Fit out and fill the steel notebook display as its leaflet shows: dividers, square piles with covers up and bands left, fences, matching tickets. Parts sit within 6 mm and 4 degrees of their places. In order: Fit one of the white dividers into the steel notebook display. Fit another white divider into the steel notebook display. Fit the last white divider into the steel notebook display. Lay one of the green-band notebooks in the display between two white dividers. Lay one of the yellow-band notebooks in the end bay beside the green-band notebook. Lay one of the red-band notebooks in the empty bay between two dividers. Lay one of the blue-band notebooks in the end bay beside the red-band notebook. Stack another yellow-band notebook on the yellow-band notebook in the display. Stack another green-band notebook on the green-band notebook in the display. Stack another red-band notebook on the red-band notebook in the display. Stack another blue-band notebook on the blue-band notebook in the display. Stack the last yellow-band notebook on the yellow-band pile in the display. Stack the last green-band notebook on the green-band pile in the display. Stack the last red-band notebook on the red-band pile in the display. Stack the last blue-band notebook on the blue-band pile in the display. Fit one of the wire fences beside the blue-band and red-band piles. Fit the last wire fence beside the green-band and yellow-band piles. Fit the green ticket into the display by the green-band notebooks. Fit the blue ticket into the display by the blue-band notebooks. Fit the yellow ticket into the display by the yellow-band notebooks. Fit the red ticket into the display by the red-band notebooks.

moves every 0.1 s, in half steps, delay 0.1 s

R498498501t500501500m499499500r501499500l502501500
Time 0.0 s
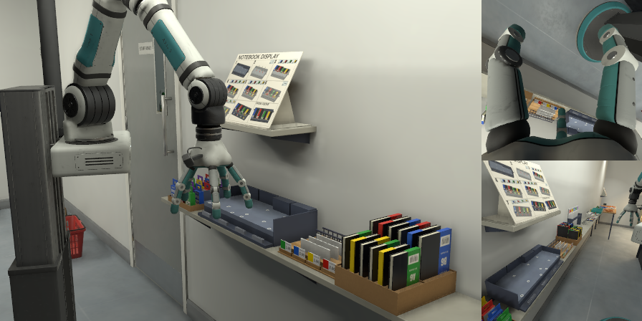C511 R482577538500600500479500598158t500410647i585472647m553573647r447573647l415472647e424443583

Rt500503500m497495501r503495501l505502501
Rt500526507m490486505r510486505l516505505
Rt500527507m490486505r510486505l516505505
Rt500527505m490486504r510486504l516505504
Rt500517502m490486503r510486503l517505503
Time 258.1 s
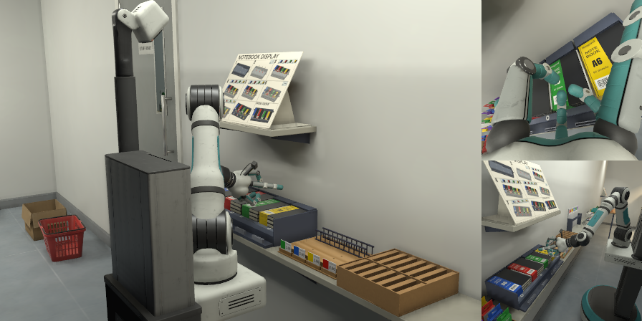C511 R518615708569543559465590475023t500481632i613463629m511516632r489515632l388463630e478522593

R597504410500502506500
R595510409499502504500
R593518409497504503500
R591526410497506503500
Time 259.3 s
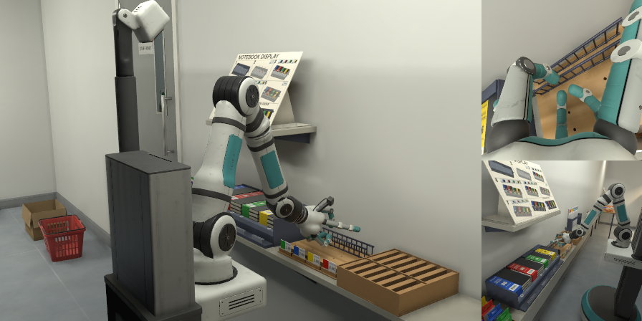C511 R574637653569553548456585470023t500481632i613463629m511516632r488515632l387463629e498518577

hold
hold
R515506508500502500500
R530512519
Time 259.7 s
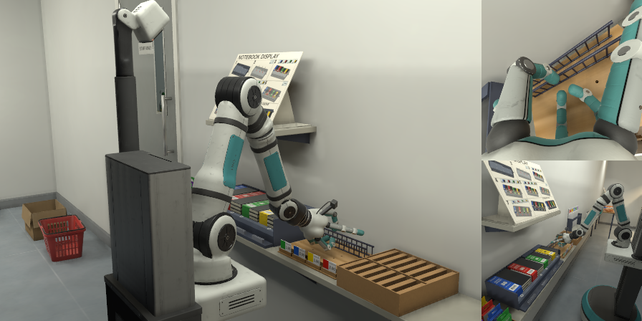C511 R575638651569554548455584470023t500481632i613463629m511516632r488515632l387463629e499518577

R528510519
R520504511501502498500
R514502506
R512504507
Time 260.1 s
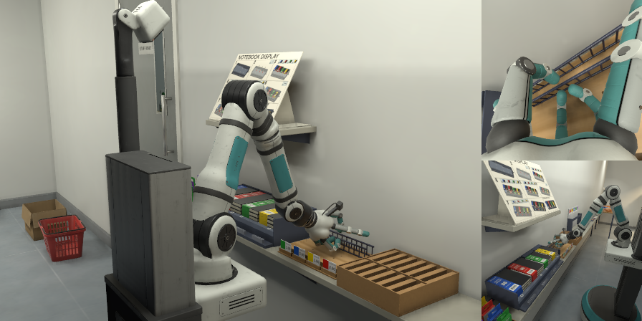C511 R581640655570554547455584470023t500481632i613463629m511516632r488515632l387463629e503521582

R507512504
R504518501
R502512499
hold
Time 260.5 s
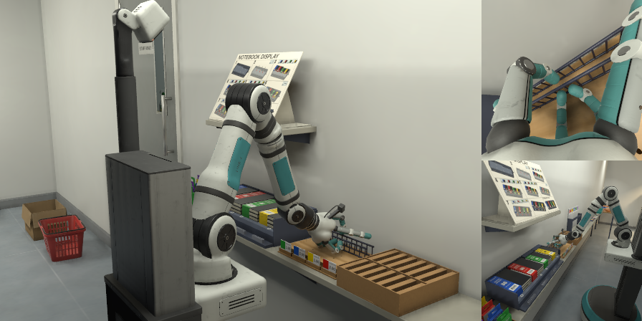C511 R582643656571553547456585470023t500481632i613463629m511516632r489515632l387463629e506523585

R499498496
hold
Rt500502500m499499500r501499500
Rt500505500m497496500r503497500
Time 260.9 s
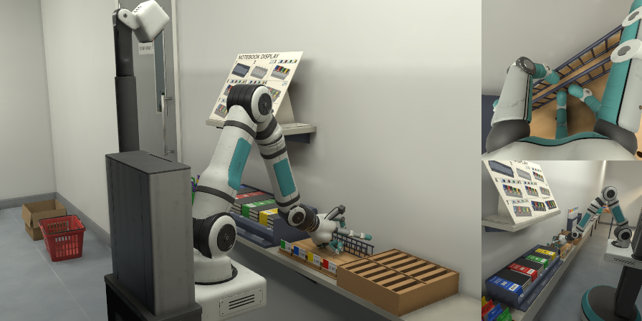C511 R583644656571553547456585471023t500481632i613463629m511516632r489515632l387463629e506523585

hold
Rt500505500m497496500r503496500
Rt500505500m497496500r503496500
Rt500505500m497496500r500500501
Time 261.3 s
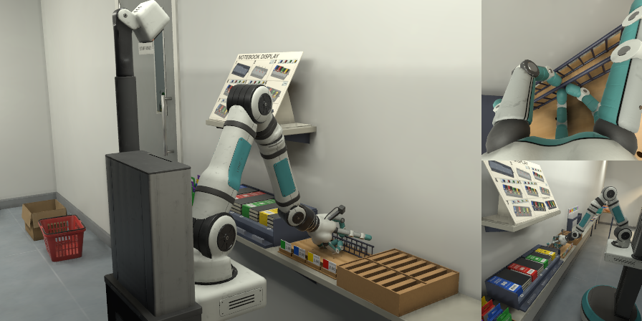C511 R583644656571553547456585471013t500486632i613463629m509512633r491512633l387463629e506523585

Rt500505500m500501500r500501500
Rt500500499m499499500r501499500
Rt500501498i499500501m498498498r502497498l501501501
Rt500503497i496501504m497496497r503496497l505502504
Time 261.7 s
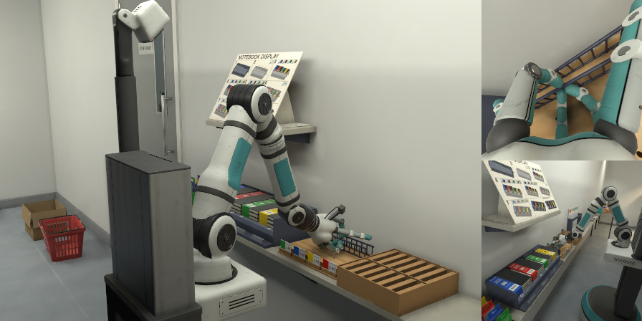C511 R583643656571553547456585471009t500490633i613463629m508511633r492512633l387463629e506523585

Rt500503498i493502507m498497498r502497498l507502506
Ri493502506l506502505
Ri493502505l506502505
Rl506502505
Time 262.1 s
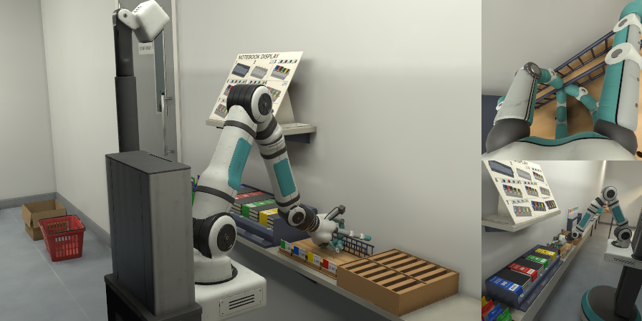C511 R583644656571553547456585471007t500490632i606465636m507510633r492510632l393465635e506523585

Ri498501501l506502504
R499494498m498498498l506502504
R499476498
R499456498l505502503
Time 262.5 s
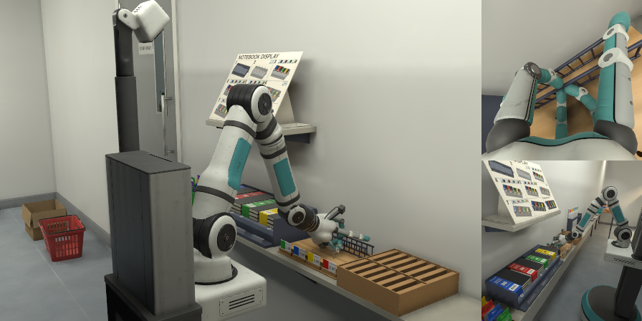C511 R582643656571553547456585470007t500490632i598468641m507510633r492510632l401468640e506523585

R499446498
R499448496m498497498l504501502
R499468498i504499497r503498498l504501502
Rt500503498i503499498m498497497l505501502
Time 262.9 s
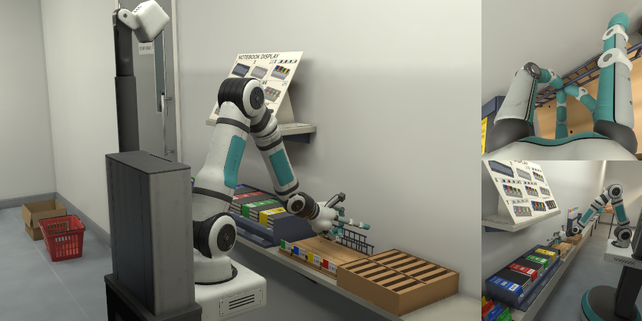C511 R582632656571553547456585471007t500490632i598468642m507510632r492510632l405469642e501519578

hold
Rr503497497l503501502
R497492497502500501500i502499499l502501501
R484466502509506502500
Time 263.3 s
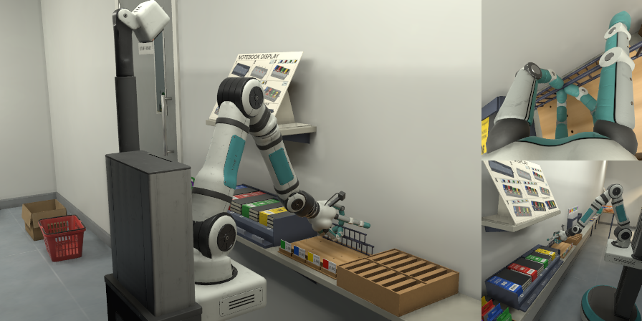C511 R582632657571553547456585471006t500491631i599468641m507509632r493510632l409470644e500518578

R470440513518514503500m497497497
R458430522521516502500
R452434530521514502500
R445446542517512501500i499500500
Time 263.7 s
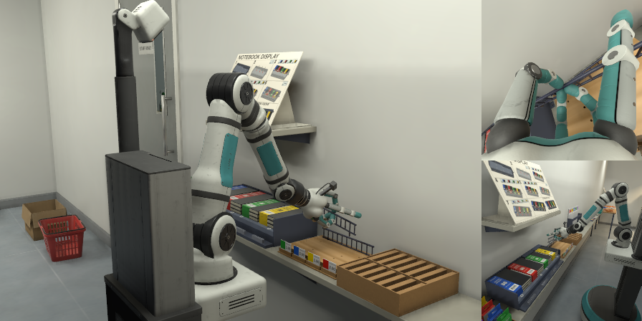C511 R575620660574548547452587486006t500491631i600467640m507509632r493510632l411471645e494515573

R439458550512508499500
R437470555i498501501
R435478556i496502503
R433484556501500498500i495502503
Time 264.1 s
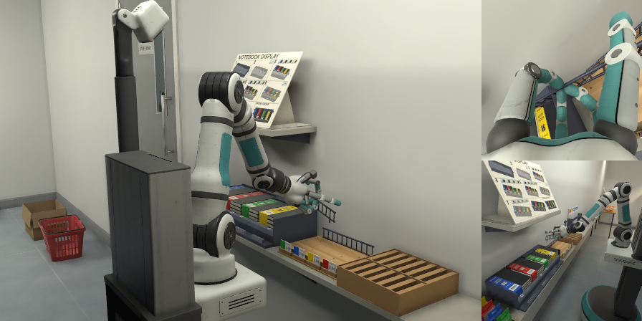C511 R562612672577545546452587495006t500491631i598468641m507509632r493510632l411471645e488514573

R433488556499498496500
R433488556496498495500i499500500
R433490556495498495500t500502499i499500500
R430492555495496497500i498501501
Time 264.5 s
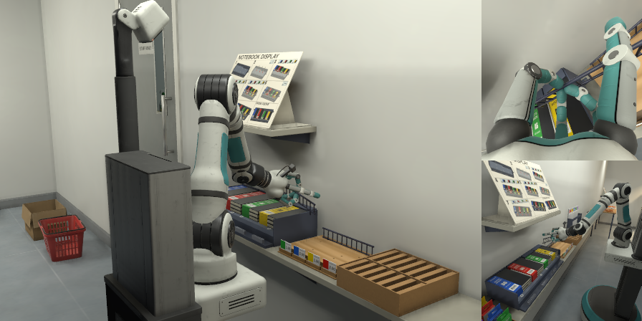C511 R547610685578543546455589493006t500491631i594470643m507509632r493510632l411471645e485516579

R430492555495496497500
R430494555495498497500i497501501
R430496555496498499500
R430496553496498499500
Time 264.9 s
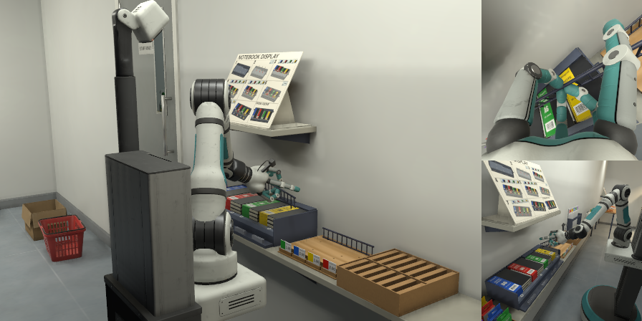C511 R532609698578544545457589488006t500491632i591471645m507509632r493510632l411471645e481519587

R430496553496498499500
R430498553496498501500
R430500553499498502500
R430502553499498502500
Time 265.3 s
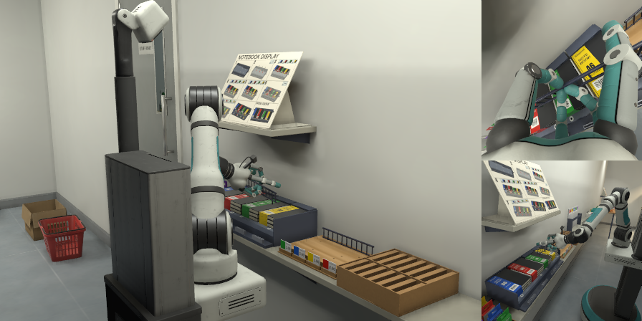C511 R516609711577546544456589485006t500491632i590471645m507509632r493510632l411471645e476524596

R429504551497496503500
R429506551
R432508552498496501500
R432512554496496501500
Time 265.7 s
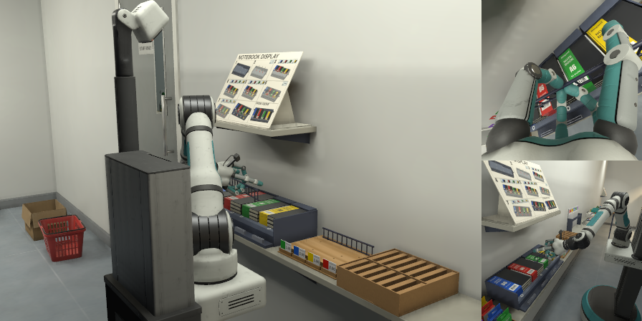C511 R500611723576548545455588482006t500491632i590471645m507509632r493510632l411471645e470531605

R435512556498496501500
R438518559500494500500
R444524559499494498500
R451530564499494496500
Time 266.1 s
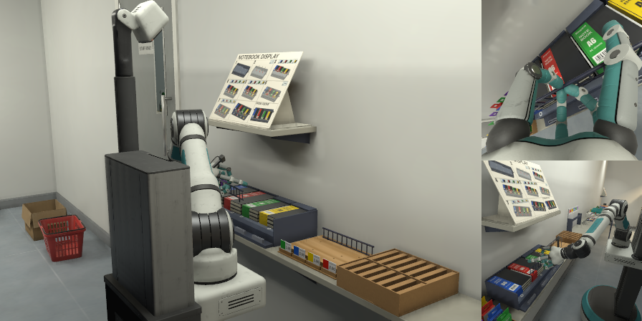C511 R486615736574549546456587479006t500491632i590471645m507509632r493510632l411471645e463542615

R460534565499494496500
R470538564501494496500
R476536556503494495500
R488522532503494497500
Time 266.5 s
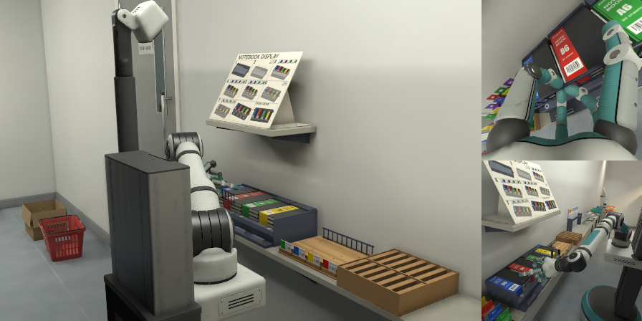C511 R478623751574547548459588476006t500491632i590471645m507509632r493510632l411471645e458559626

hold
Ri499500501
hold
R499498498
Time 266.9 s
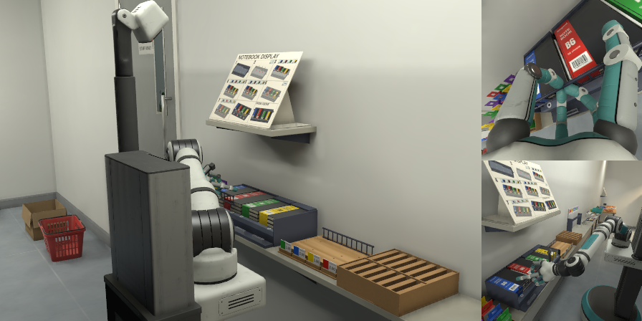C511 R477625754574546550461589477006t500491632i590471645m507509632r493510632l411471645e457565629

R502502499
R504506501
R504506501
R502506499
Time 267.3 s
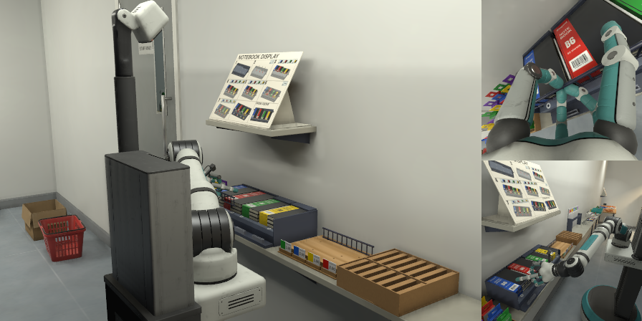C511 R478626755574546550461589477006t500491632i589471646m507509632r493510632l411471645e457566629

R502508499
R501508498
R501508498
R501508498
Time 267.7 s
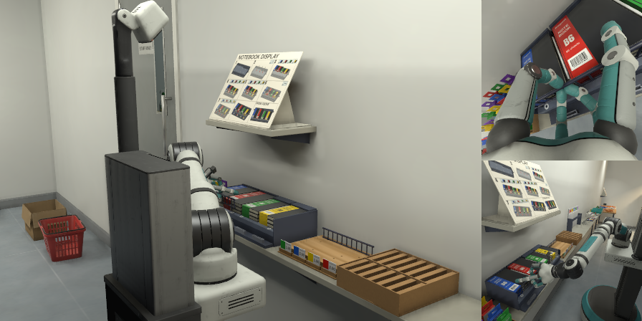C511 R478629755574546550461589477006t500491632i589471646m507509632r493510632l411471645e457567630

R501508496
R501504496
R499502498
R499500498
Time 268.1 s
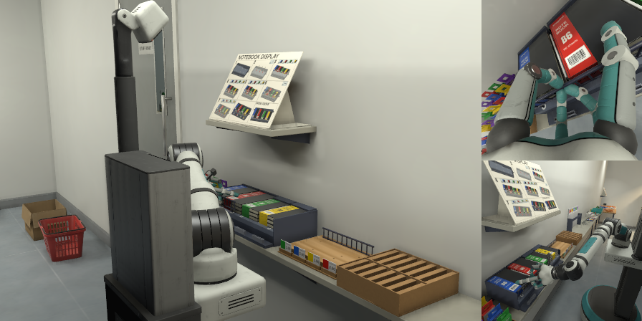C511 R478631755574546550461589477006t500491632i589471646m507509632r493510632l411471645e457568630

R499500496
R498498494
hold
R497496497
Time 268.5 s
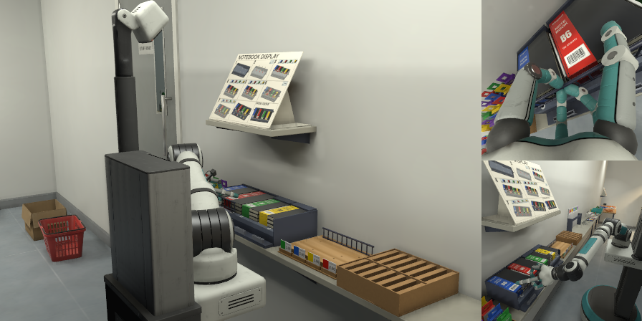C511 R478631755574546550461589477006t500491632i589471646m507509632r493510632l411471645e457569630

R497498497
R499500496r503497497
R501502498
R501504498
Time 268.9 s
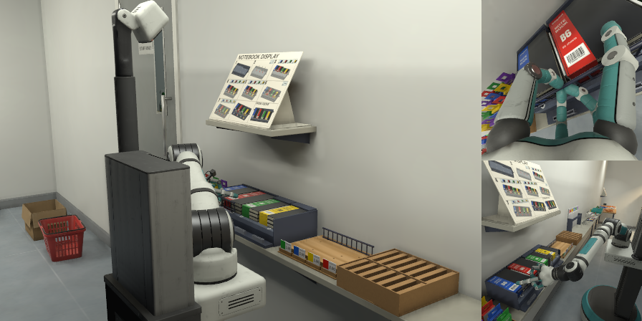C511 R477632755574546550461589477006t500491632i589471646m507509632r493510632l411471645e457569630

R501504498
R501506498
R501506498m497497498
R501504498
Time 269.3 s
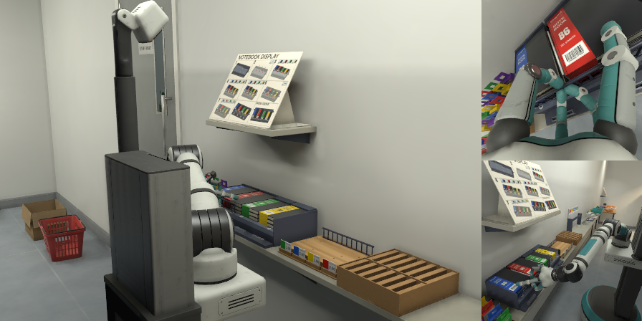C511 R478634755574546550461589477006t500491632i589471646m507509632r493510632l411471645e457570630

R501502498
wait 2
Rm498498498
Rt500501499m499499499r501499499
Rt500499500m500501500r500501500
hold
Rt500499500m501501500r499501500
Rt500498500m501501500r499501500
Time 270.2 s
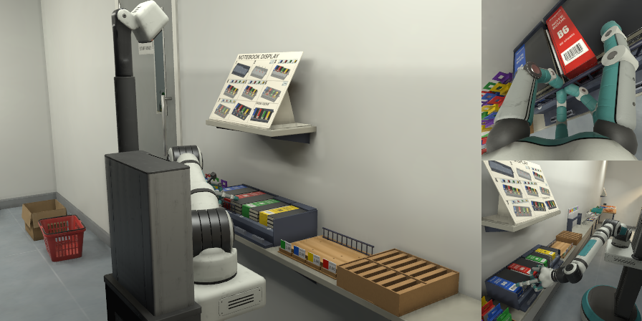C511 R478634755574546550461589477008t500490632i589471646m508510632r492510632l411471645e457570631

Rt500497500m502503500r498503500
Rt500491500i507498496m504506500r496506500l493498497
Rt500490501i513496492m503505500r497505500l485495491
Rt500490501i518494488r498503500l484495491
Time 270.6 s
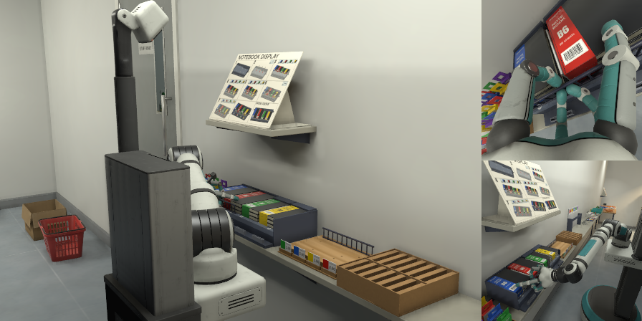C511 R478634755574546550461589477018t500484632i592470644m510514632r490514632l408470644e457570631

Rt500496501i515495490l486495490
Rt500501500i512496491l490497492
hold
Rt500502500i504499497l496499497
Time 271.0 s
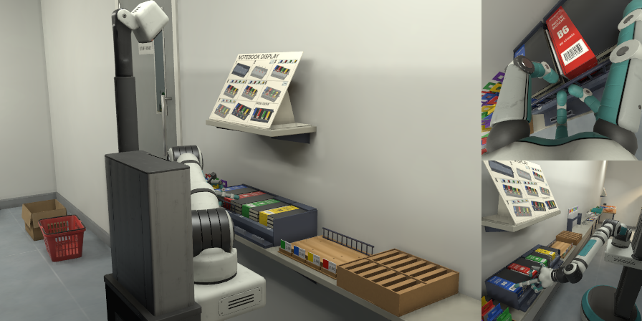C511 R478634755574546550461589477024t500479632i610464632m512516632r489516632l393465634e457570631

hold
R499496496499500498500l496499496
R492488492502500493500i501500499l497499497
R485480490504500486500l497499497
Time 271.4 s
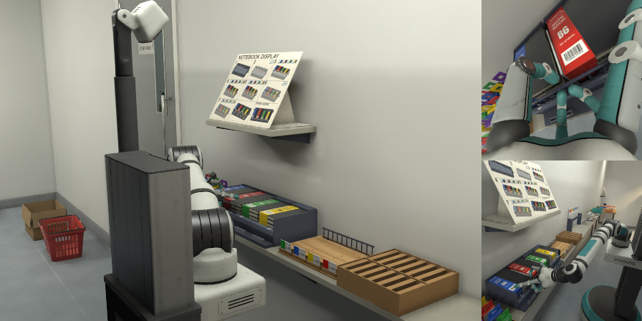C511 R478634755574545550462589477023t500480632i611464631m512516632r489516632l390464631e457570631

R490480493505500488500
R501486498504502493500
R506490500
R506496500
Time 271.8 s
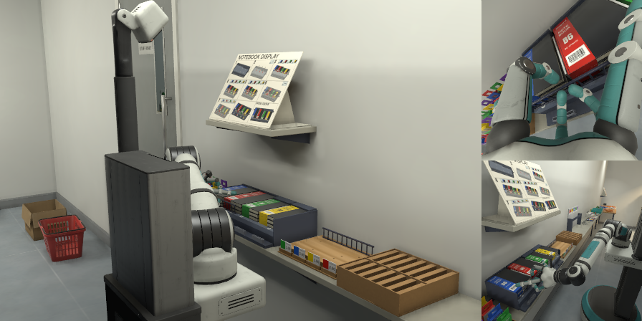C511 R476631754577538551468593480023t500480632i611464631m512516632r489516632l387464629e455571630

R506496500
hold
hold
hold
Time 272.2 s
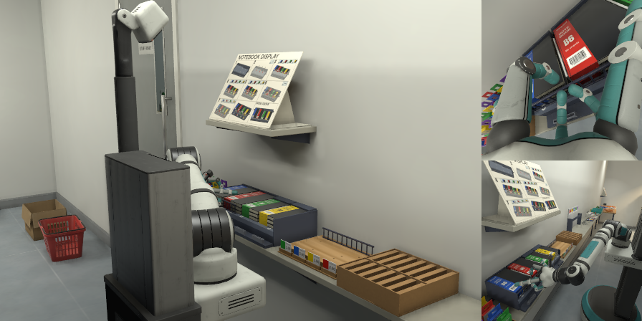C511 R477630755578537551469593480023t500480632i611464631m511516632r489516632l387464629e456571631

R487492489
R473486478
R468482474
R471484477
